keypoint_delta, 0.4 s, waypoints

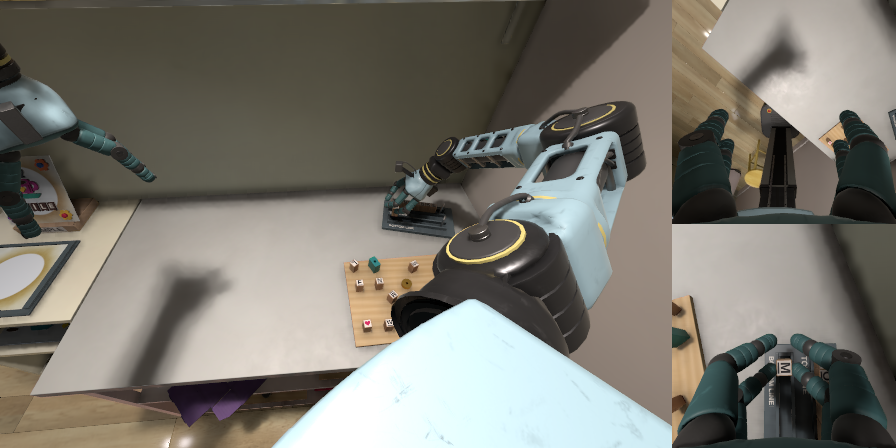R 174 568 570, -52 85 10, 19 0 98, 13, tips 19 -15 131, 19 14 131, -19 15 131, -19 -15 131. L -320 231 254, 0 100 0, 68 0 74, 112, tips 19 66 131, 19 -66 131, -19 -66 131, -19 66 131. Base. Camera 1456, 0 76 65, 100 0 0

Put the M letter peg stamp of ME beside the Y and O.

R498528500497501491502501514t500494500i500506500m500499498r500500499 L500500500500500501500501501 B500500500
